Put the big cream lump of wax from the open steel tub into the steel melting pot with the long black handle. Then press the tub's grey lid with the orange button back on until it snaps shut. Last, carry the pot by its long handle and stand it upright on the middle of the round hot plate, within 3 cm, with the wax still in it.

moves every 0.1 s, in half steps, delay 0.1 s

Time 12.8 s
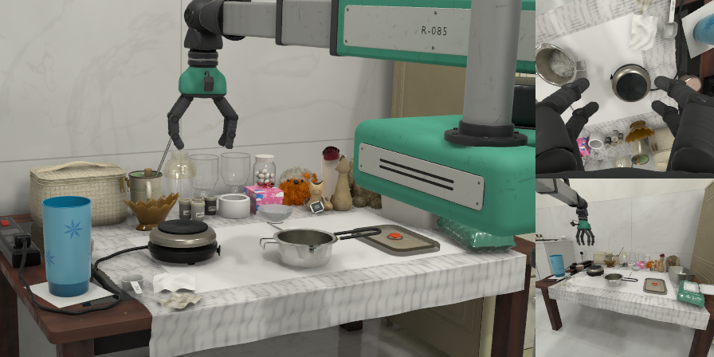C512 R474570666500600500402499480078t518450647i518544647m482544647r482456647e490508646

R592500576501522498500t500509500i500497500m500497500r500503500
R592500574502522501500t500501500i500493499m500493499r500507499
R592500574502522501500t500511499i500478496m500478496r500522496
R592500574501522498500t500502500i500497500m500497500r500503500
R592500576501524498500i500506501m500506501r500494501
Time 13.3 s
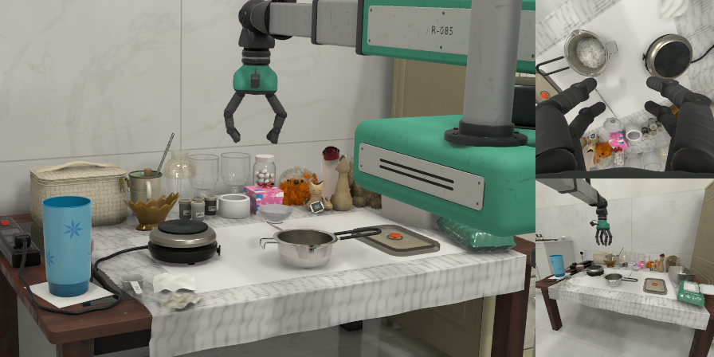C512 R497570685499600500400499499054t518460646i518531645m482531645r482469645e508508661

R592500574501524498500
R592500574500522500500
R592500574500522500500
R594500576501522498500
R592500576501522498500
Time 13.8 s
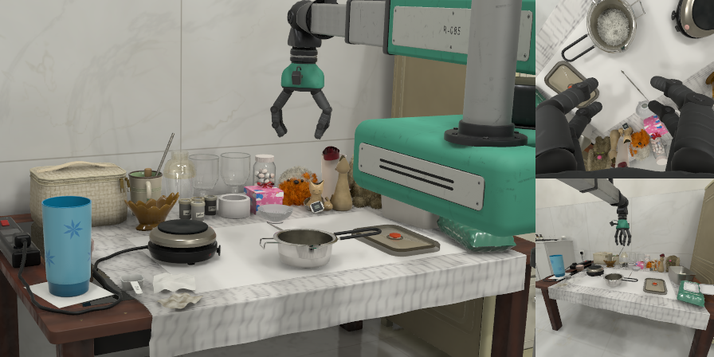C512 R523570706499600500402500521066t518459647i518541647m482541647r482459647e529508680

R592500574500522500500
R592500574502522501500
R592500574502522499500
R592500574501522498500
R592500574500522500500
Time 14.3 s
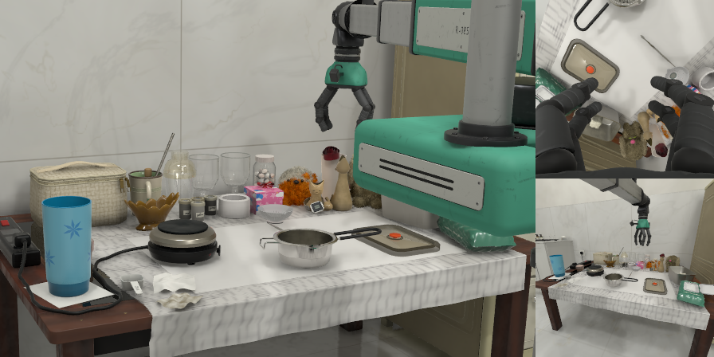C512 R551570729500600500410500544066t518459647i518541647m482541647r482459647e556508704

R592500576500522500500
R592500576501522498500
R594500575501522498500
R594500575500522500500
R592500574500524500500
